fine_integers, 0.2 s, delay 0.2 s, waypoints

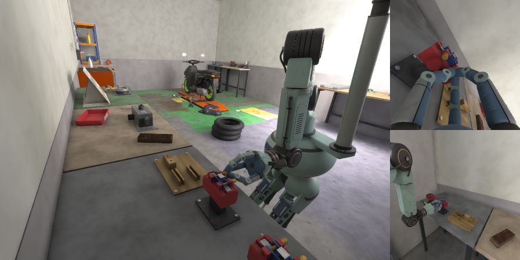R 451 329 109, 96 28 0, 24 -83 50, 0, tips 0 -7 146, 7 5 146, -6 4 146. Base. Camera 659 754 428, -21 -90 -38, -98 21 4
45109,32909,10894,19314,8282,20941,0,0,-720,14564,653,494,14568,-615,374,14582,0,0,0

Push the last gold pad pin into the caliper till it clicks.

46373,33272,10872,19336,8237,20941,55,0,-267,14392,56,-10,14194,25,-70,14206,31,28,-4
